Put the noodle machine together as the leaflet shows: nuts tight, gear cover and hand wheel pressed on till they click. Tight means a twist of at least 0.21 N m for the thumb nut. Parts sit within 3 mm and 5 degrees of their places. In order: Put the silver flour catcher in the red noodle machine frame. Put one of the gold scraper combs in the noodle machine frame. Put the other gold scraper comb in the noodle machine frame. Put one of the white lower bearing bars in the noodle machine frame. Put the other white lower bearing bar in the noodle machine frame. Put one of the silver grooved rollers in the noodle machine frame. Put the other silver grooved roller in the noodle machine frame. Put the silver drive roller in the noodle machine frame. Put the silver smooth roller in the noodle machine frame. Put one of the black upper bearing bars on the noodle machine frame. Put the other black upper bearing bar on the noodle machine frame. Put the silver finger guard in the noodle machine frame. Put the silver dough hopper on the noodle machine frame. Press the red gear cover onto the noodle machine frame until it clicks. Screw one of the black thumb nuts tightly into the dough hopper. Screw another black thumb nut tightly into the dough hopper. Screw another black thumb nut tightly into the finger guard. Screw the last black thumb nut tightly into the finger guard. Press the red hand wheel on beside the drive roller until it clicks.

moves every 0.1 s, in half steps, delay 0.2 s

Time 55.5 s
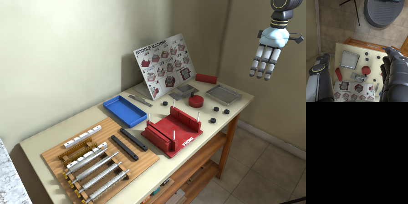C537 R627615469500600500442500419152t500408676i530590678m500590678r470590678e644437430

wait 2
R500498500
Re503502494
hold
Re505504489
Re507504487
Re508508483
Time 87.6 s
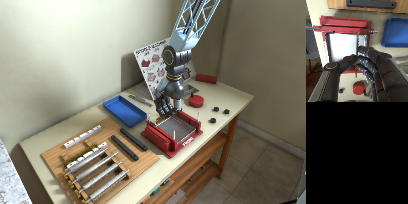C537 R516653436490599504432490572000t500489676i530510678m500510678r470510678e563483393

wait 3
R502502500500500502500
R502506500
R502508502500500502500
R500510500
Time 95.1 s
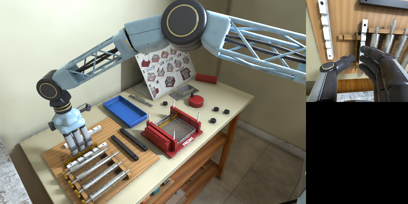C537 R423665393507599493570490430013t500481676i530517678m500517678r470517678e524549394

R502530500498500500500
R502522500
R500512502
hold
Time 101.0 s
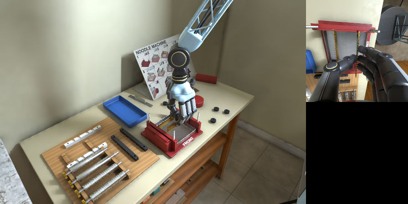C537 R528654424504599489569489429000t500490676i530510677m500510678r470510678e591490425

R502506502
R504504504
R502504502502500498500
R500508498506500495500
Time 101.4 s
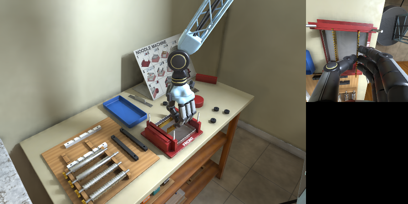C537 R527656424505599489570489429000t500490676i530510677m500510678r470510678e590491426

R498510496506500495500
R498510496504500498500
R500510500
R500512500
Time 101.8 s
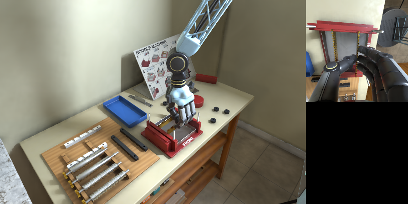C537 R527657423507599491570489429000t500490676i530510677m500510678r470510678e587492424

R500512500
R500510500
R500510500
R500510500
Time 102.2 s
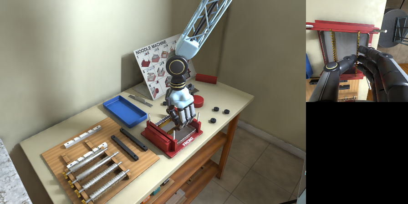C537 R528660424507599492569489429000t500490676i530510677m500510678r470510678e585493425

R500510500
R500510500
R500508500
hold
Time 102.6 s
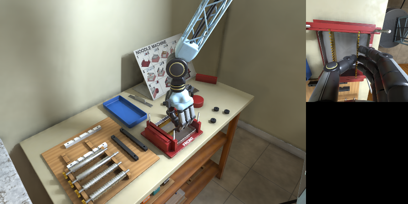C537 R527662424507599492569489429000t500490676i530510677m500510678r470510678e584495425

hold
Rt500518491r500490496
R500502500t500509496i500495498m500495498r500495498
R500504500t500499500i500500501m500500501r500500501
Ri500501500m500501500r500501500
R500502500
Rt500499500i500501499m500501499r500501499
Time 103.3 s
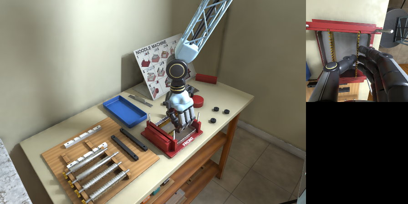C537 R527663424507599492569489429000t500488676i530512678m500511679r470511679e583495425

R500498500i500501500m500502500r500501500
R500494500t500494500i500505500m500506500r500505500
R500488500t500489499i500509500m500508500r500508500
R500474500t500487500i500512500m500511500r500511500
R500458500t500490500r500509500
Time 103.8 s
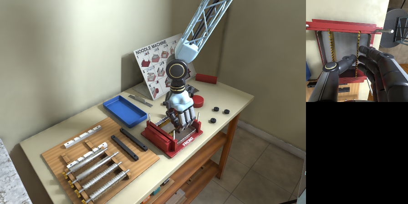C537 R527663424507599492569489429007t500485676i530515678m500515678r470514678e583495425

R498442498500502500500i500505500
R494438497500508500500i500501500
R481448494498522498500
R469466491498536498500
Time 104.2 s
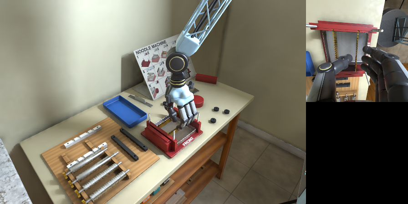C537 R527653423507599492569490428027t500474676i530525678m500524678r470524678e589488421

R454488487498554498500
R444504482500568498500
R437516479500574498500
R433520479500578500500
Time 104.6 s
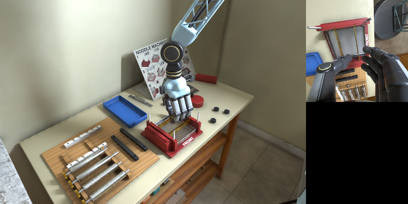C537 R519647421505599489542488410028t500473676i530525678m500525678r470524678e584486417

R435520477500580500500e440510464
R435518477500580500500e439510458
R435518477500578498500e441512456
R432520481500578498500e439516456
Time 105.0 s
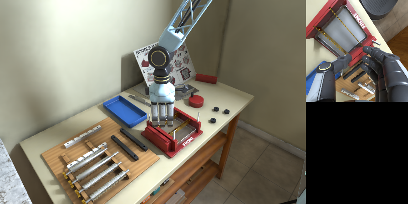C537 R505651416500599488485488402028t500473676i530524678m500525678r470524678e571489410

R426520488500578498500e437520454
R417518493500580498500
R406518504500580498500
R397520515502578498500
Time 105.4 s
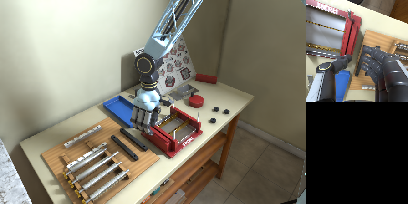C537 R490655413495599489433489427028t500473676i530524678m500525678r470524678e558494401

R390520522502578496500
R384520525502578496500
R382520525502580498500
R384520527504580498500
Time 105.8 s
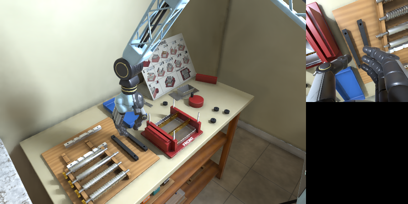C537 R467660417493599493403492476028t500473676i530524678m500525678r470524678e541506391

R388518526504576496500
R392518524504572496500
R402518523504566498500
R412516522506558497500
